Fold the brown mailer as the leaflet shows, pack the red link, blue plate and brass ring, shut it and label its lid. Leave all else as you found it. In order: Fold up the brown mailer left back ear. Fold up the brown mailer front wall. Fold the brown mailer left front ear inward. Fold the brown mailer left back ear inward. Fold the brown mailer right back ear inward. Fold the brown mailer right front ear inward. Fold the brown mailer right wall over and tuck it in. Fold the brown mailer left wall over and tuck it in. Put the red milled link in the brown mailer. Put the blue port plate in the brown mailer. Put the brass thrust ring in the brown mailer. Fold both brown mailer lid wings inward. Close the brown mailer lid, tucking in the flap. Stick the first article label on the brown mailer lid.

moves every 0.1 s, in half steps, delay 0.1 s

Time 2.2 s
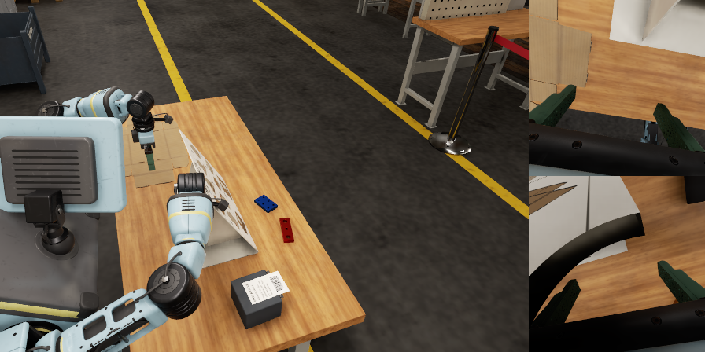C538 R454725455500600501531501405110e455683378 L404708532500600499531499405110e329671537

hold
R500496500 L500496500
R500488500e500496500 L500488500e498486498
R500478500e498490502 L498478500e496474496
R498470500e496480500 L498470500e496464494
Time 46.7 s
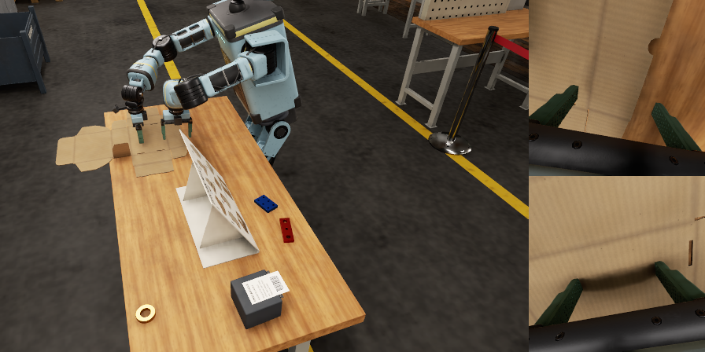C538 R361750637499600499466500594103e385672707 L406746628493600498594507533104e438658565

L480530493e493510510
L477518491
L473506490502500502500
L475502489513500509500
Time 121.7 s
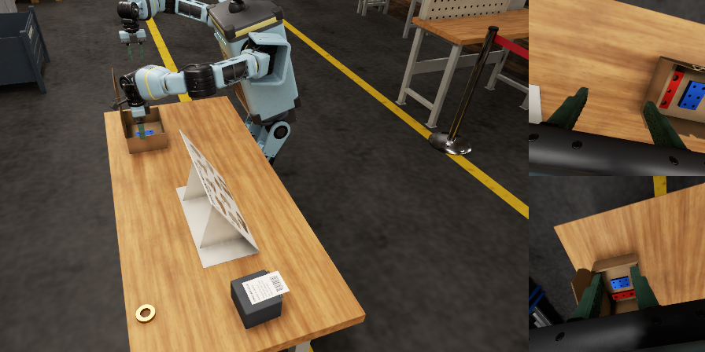C538 R355681694503599490594500533037e382636770 L380714584500600500466500594082e449641553

L436480440
L460486464
L485496489
hold
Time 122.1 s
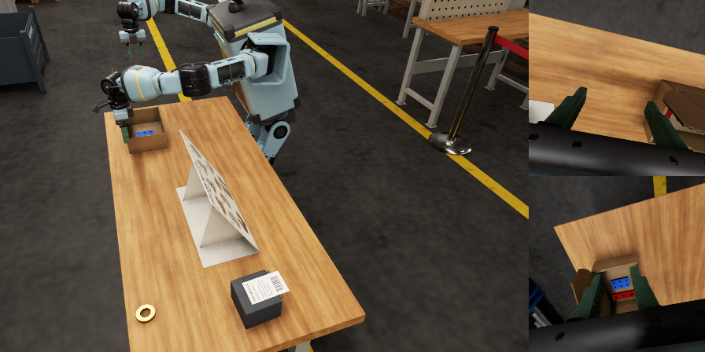C538 R355681694503599490594500533037e382636770 L370710574500600500466500594082e445642557

L500500500
hold
hold
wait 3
L498500498
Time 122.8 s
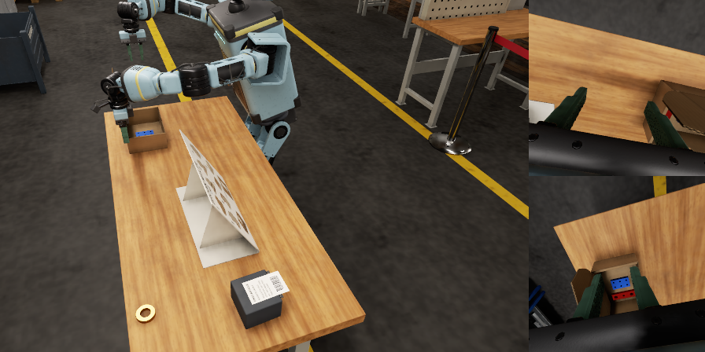C538 R355681694503599490594500533037e382636770 L370710574500600500466500594082e444642557

B499502500
L500500500 B499505500
B499508500
B500510500
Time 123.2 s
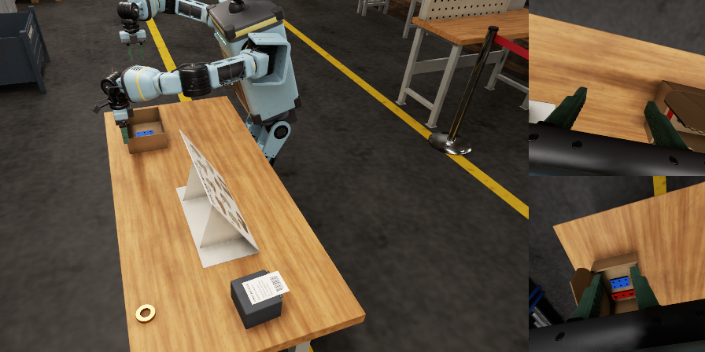C538 R355681693503599490594500533037e383636769 L370710573500600500466500594082e445642557

B499513500
B499515500
B499517500
B499520501
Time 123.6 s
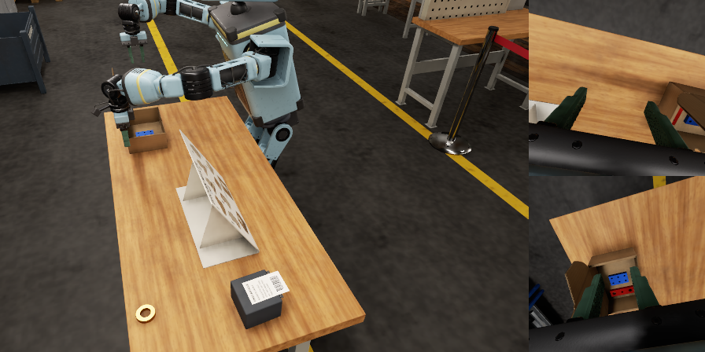C538 R358681687503599490594500533037e385636764 L373710567500600500466500594082e447642552

L500500500 B498522501
B498524500
B498526500
B498527500
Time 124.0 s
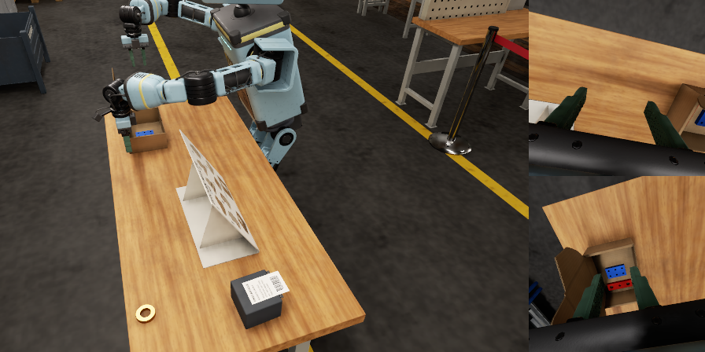C538 R362681678503599490594500533037e389636756 L377710558500600500466500594082e451642543

B498529501
B498531501
B497533500
B497534500
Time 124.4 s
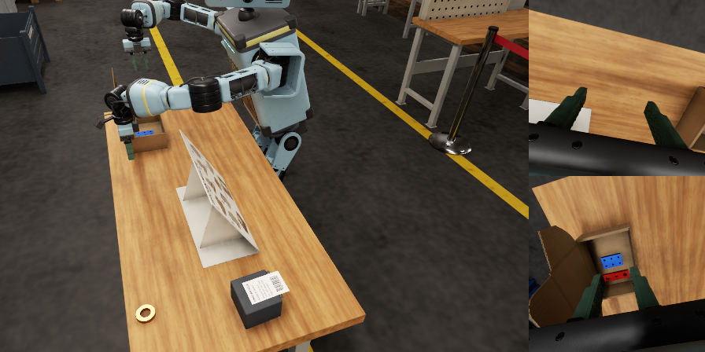C538 R367681665503599490594500534037e394636744 L382710545500600500466500594082e456642531

B497535501
B497536501
B497537500
B498538500
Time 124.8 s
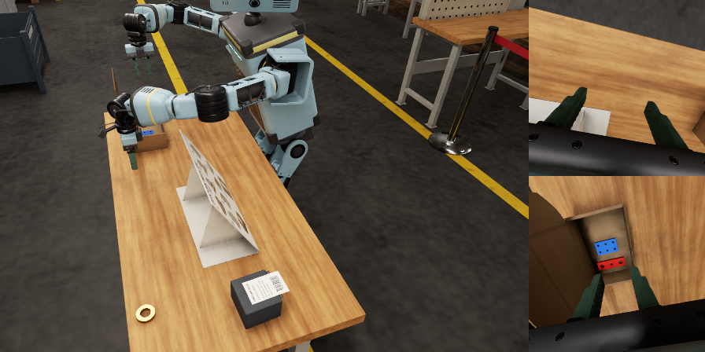C538 R373681651503599490594500534037e400636729 L389710531500600500466500594082e463642517

B498539501
B497539501
B497540500
B497540500
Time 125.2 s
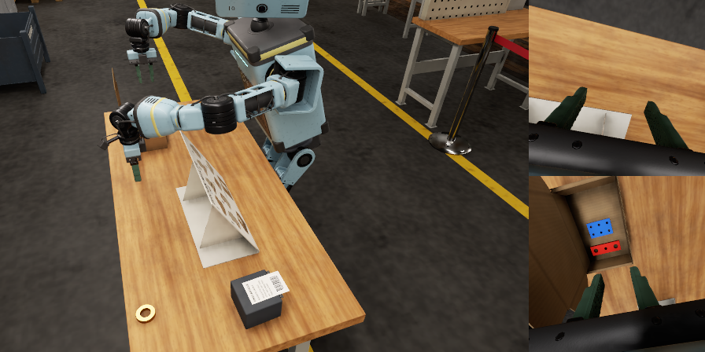C538 R380681635503599490594500534037e407636713 L396710515500600500466500594082e470642501

B497540501
B497539501
B497539501
B497539500
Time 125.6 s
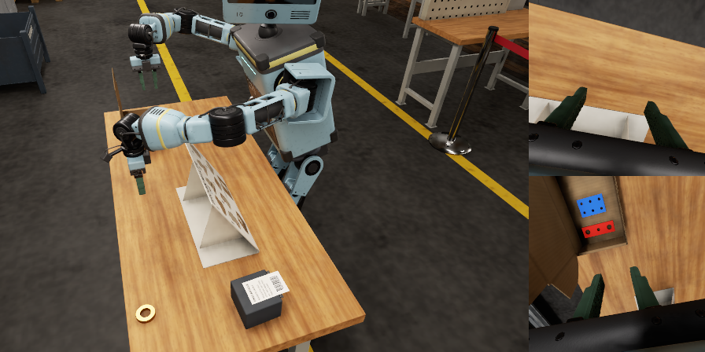C538 R387681618503599490594500534037e414636697 L403710498500600500466500594082e477642485

B497538500
B497536501
B497535501
B497535500
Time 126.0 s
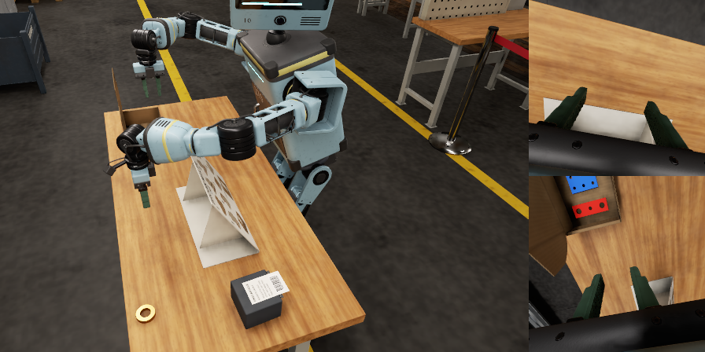C538 R394681603503599490594500534037e420636682 L410710483500600500465500594082e484642469

B498534500
B498532501
B498530501
B498529500
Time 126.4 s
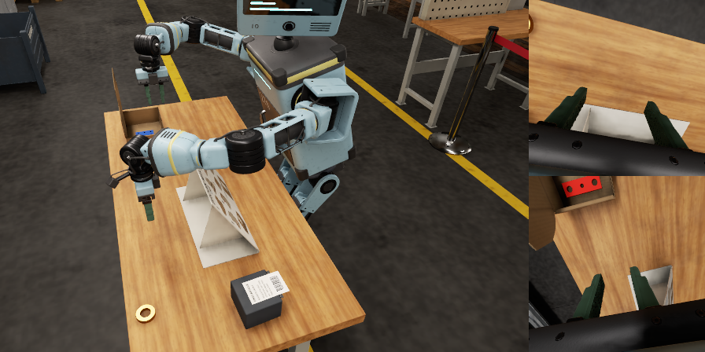C538 R400681589503599490594500534037e426636668 L417710469500600500465500594082e491642456

B498527500
B498525500
B498523501
B498521501
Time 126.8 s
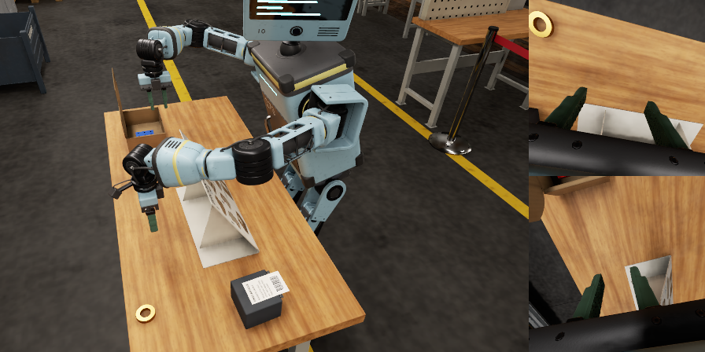C538 R405681578503599490594500534037e431636657 L421710459500600500465500594082e496642445

B498519500
B499516500
B499514500
B499512500
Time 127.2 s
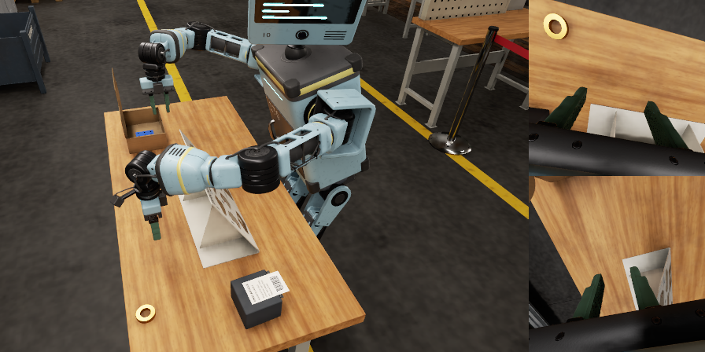C538 R408681571503599490594500535037e435636649 L425710451500600500465500594082e499642437

B499509500
B500506500
B500504500
hold
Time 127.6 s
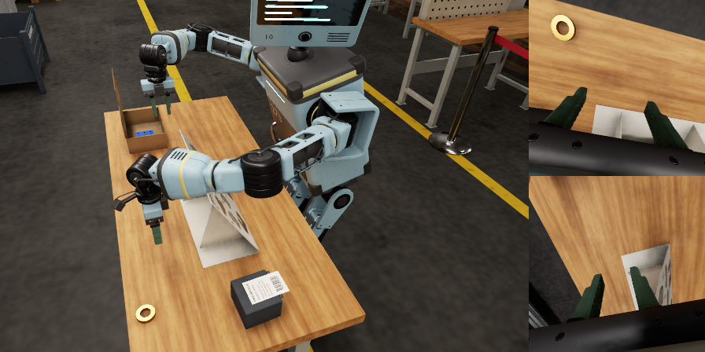C538 R410681568503599490594500534037e436636645 L426710448500600500465500594082e501642433

hold
hold
L500516458498500506500
L501534414497500510500
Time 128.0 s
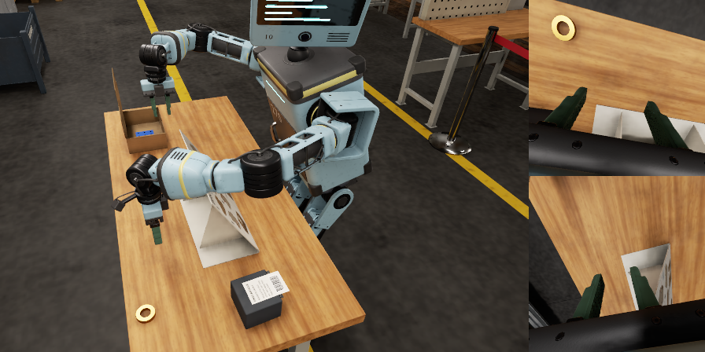C538 R410681568503599490594500534037e437636645 L426710447499600500465500594082e501642433

L504544394497500512500
L502542396495502514500
L500540398495502512500e523520485
L500542406495500512500e515520489
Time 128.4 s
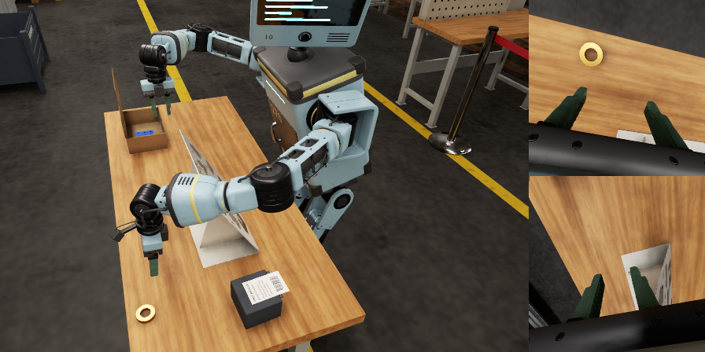C538 R410681568503599490594500535037e437636645 L427720424490599497466500594082e508648427

L500564430495500514500e514534493
L499578456495500512500e510542497
L501554480496500508500e506528500
hold
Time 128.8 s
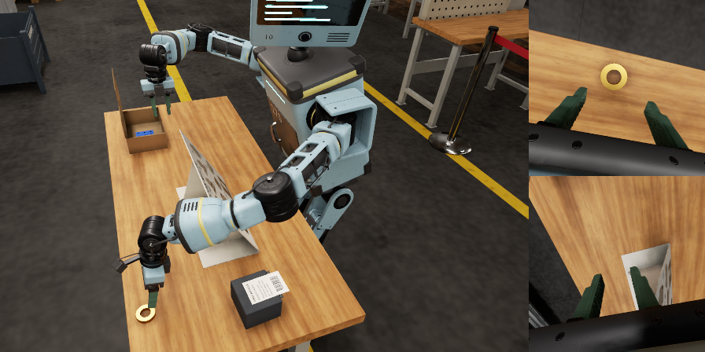C538 R410681568503599490594500534037e437636645 L427734411482598493466500594082e510654426

L498496500
hold
L498506500
L490528493
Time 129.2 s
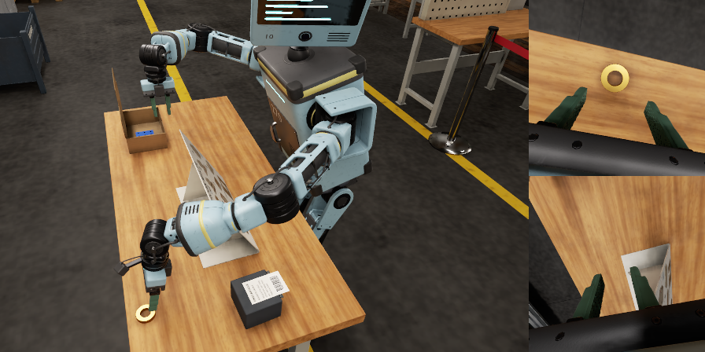C538 R410681568503599490594500534037e437636645 L427734411480598493466500594082e510656426

L481556487
L479566487
L481558489
L486550493
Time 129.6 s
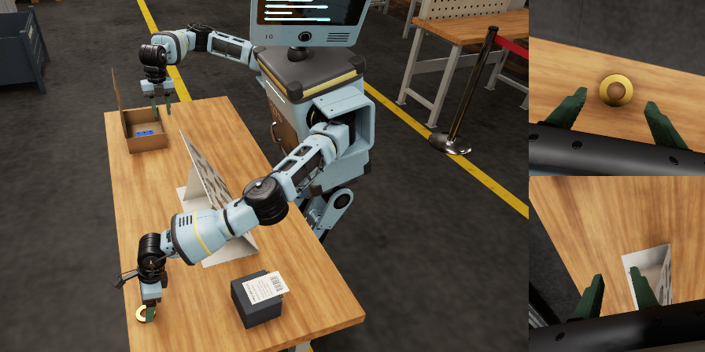C538 R410681568503599490594500534037e437636645 L424744408481598493466500594082e504663432

L492540496
L496522498
hold
hold
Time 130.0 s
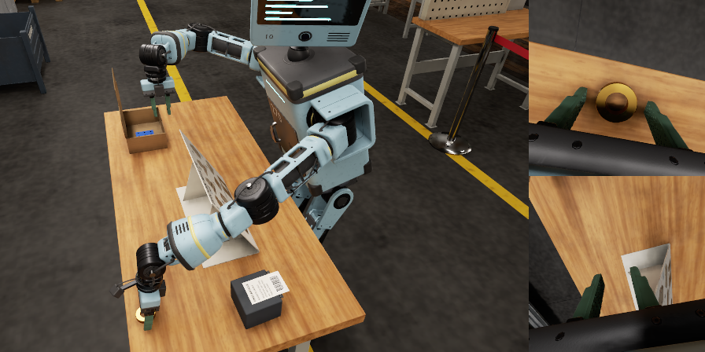C538 R410681568503599490594500535037e437636645 L422752407481598493466500594082e499670440

L500502498500500500460
L500502500500500500460
L498502500500500500460
L500502498500500500460
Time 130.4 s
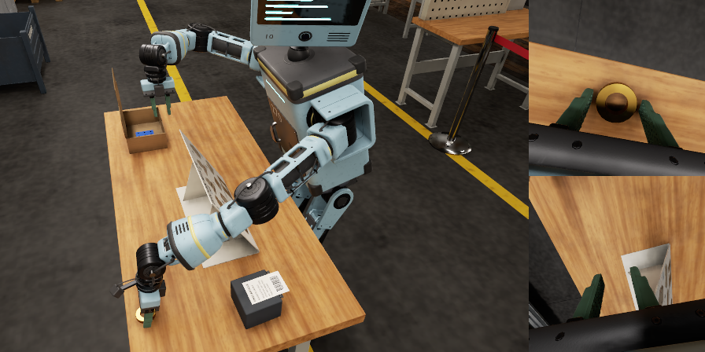C538 R410681568503599490594500534037e437636645 L422752407481598493466500594058e499670440

L500502500500500500460
L500502500500500500490
L500498500500500500490
L500470500500500500490
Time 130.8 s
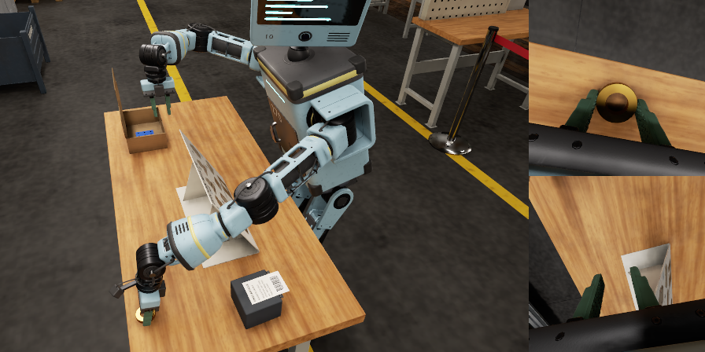C538 R410681568503599490594500534037e437636645 L422752407481598493466500594053e498670440

L500438500
L500420500e524442461
L502422502
L502424502
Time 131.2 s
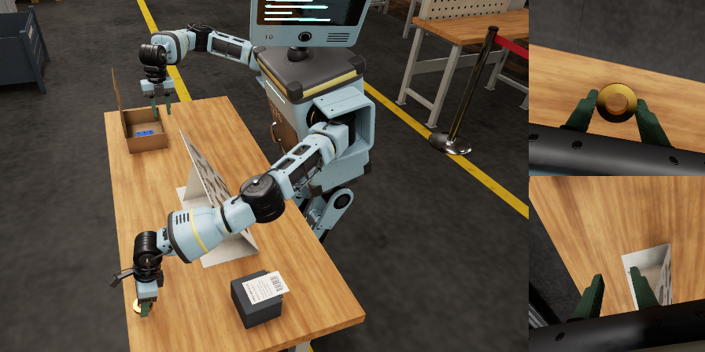C538 R410681568503599490594500535037e437636645 L422740407481598493466500594053e502663434

L500428500
L500456500
hold
hold
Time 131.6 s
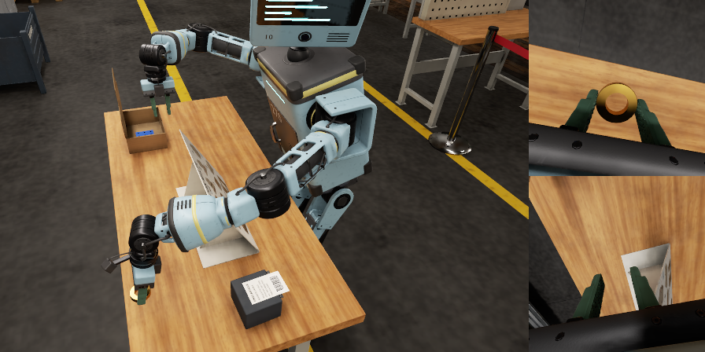C538 R410681568503599490594500534037e437636645 L422728407481598493466500594053e506655429

hold
L504470506
L507438510
L509424512e521454483
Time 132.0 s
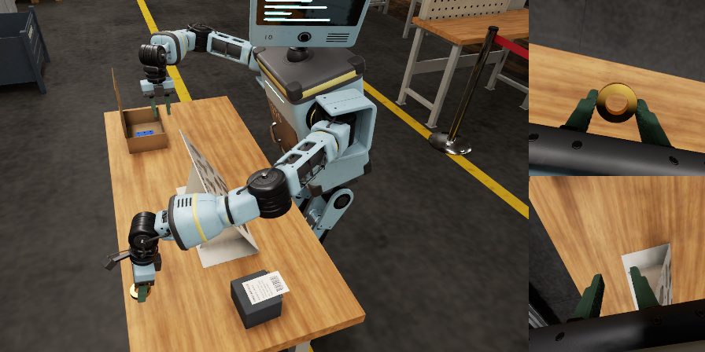C538 R410681568503599490594500534037e437636645 L422726408481598493466500594053e506654429

L509434514e517460487
L504460508e510478493
Le504490500
hold
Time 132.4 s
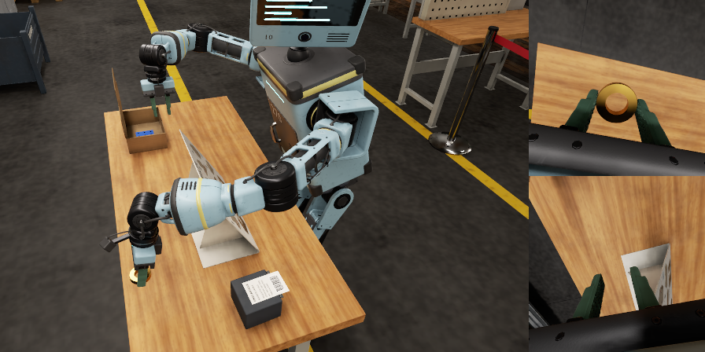C538 R410681568503599490594500534037e437636645 L424712410481598493466500594053e510646426

hold
hold
L500498500 B500499500
B500497500
B500494500
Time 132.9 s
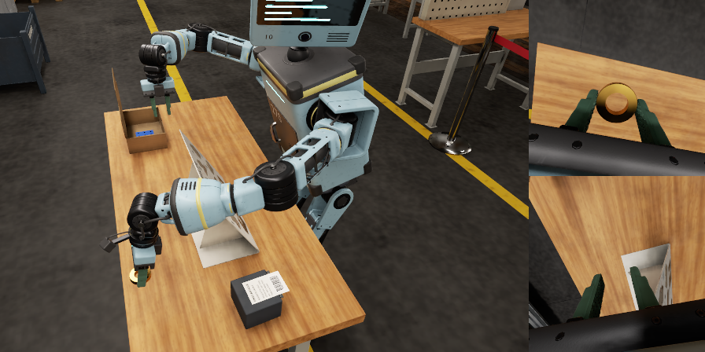C538 R410681568503599490594500534037e437636645 L424712410481598493466500594053e510645426

B500491500
B500488500
B499486500
B499484500
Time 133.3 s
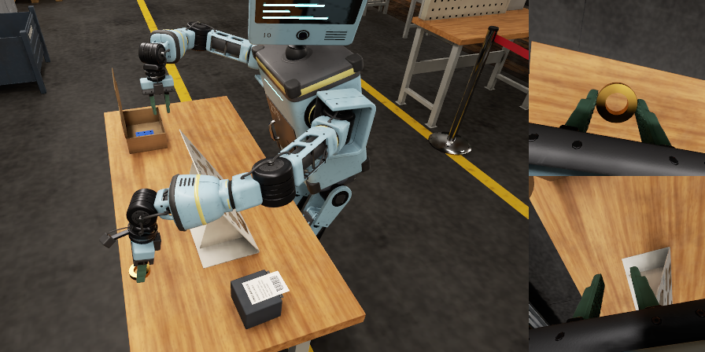C538 R408681572503599490594500535037e435636648 L422712414481598493466500594053e509645430

B500481500
B500479500
B499477499
B499475499
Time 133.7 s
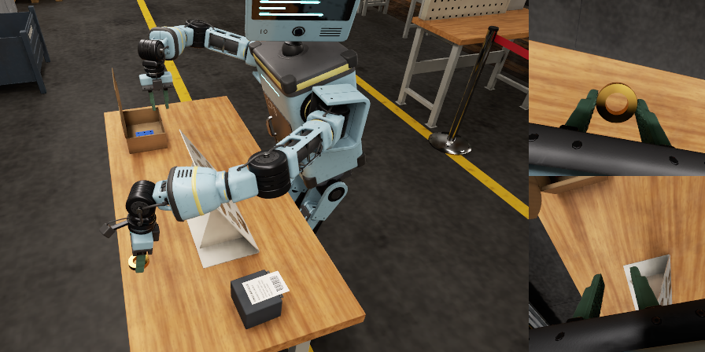C538 R406681580503599490594500534037e433636656 L419712422481598493466500594053e506645437

B500473500
B500472500
B499470500
B499468500
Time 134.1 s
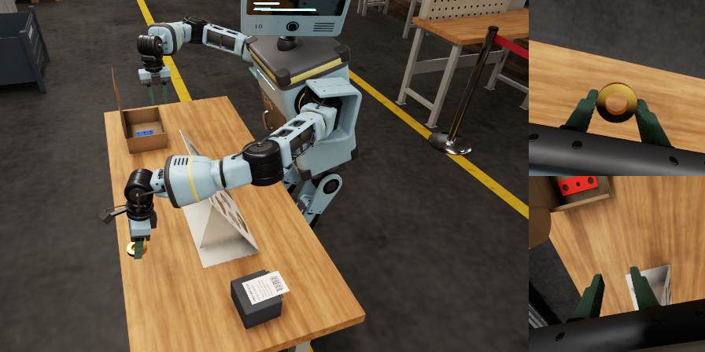C538 R402681592503599490594500534037e429636667 L415712434481598493466500594053e502645448

B499466500
B499465500
B499464500
B499463499
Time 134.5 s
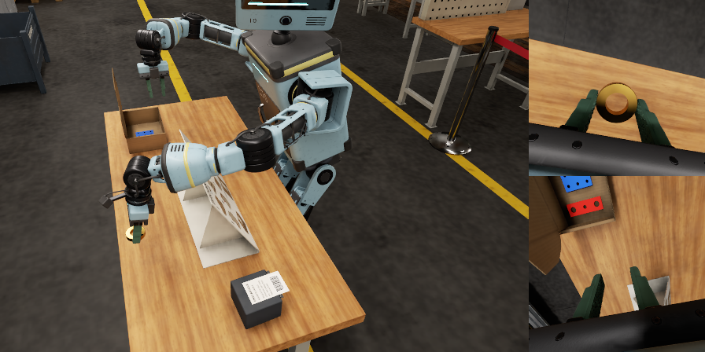C538 R397681606503599490594500534037e424636681 L411712448481598493466500594053e497645462

B499462499
B499462500
B500461500
B500461500
